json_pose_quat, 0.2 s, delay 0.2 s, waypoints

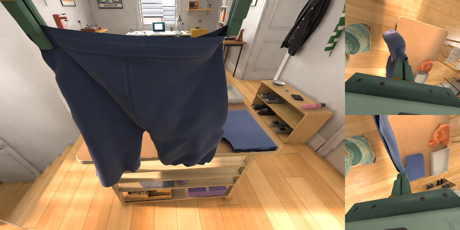R 482 -129 472, 24 -1 -97, 97 0 24, 2. L 483 221 452, 25 0 -97, 97 0 25, 3. Base. Head -3 38. Camera 187 -4 501, 78 -3 -62, -4 -100 0
{"right": {"position": [0.482, -0.129, 0.472], "rotation": [0.086, 0.702, 0.702, 0.082], "gripper": 0.002}, "left": {"position": [0.483, 0.221, 0.452], "rotation": [0.088, 0.702, 0.701, 0.091], "gripper": 0.003}, "base": [0.000, 0.000, 0.000], "head": [-0.044, 0.672]}

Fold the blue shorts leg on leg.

{"right": {"gripper": 0.003}, "left": {"position": [0.484, 0.221, 0.451], "rotation": [0.088, 0.702, 0.701, 0.090], "gripper": 0.001}}
